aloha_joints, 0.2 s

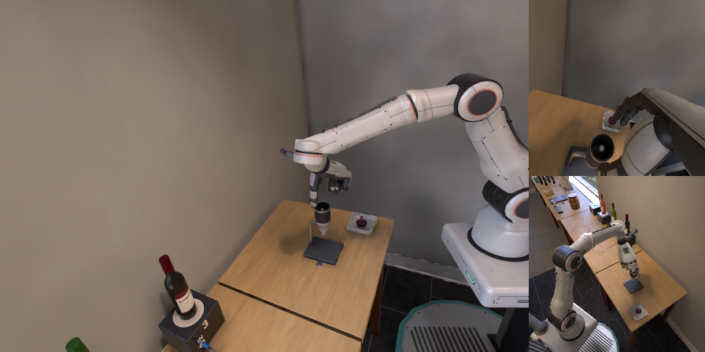R joints -2 22 87 -69 112 105, 597 -119 286, 14 -11 -98, -65 -76 0, 91, tips 21 10 177, 34 122 178, 9 122 178, -14 57 94, -30 55 84. Torso joints 555. Base. Camera 617 760 880, 18 -86 -48, -98 -12 -16
[-0.042, 0.391, 1.513, -1.200, 1.952, 1.830, 0.67, 0.021, 0.010, 0.177, 0.034, 0.122, 0.178, 0.009, 0.122, 0.178, -0.014, 0.057, 0.094, -0.030, 0.055, 0.084, 0.555, 0.000, 0.000, 0.000]

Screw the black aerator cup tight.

[-0.095, 0.259, 1.698, -1.221, 1.791, 2.000, 0.66, 0.021, 0.010, 0.177, 0.034, 0.122, 0.178, 0.009, 0.122, 0.178, -0.014, 0.058, 0.093, -0.030, 0.055, 0.084, 0.555, 0.000, 0.000, 0.000]
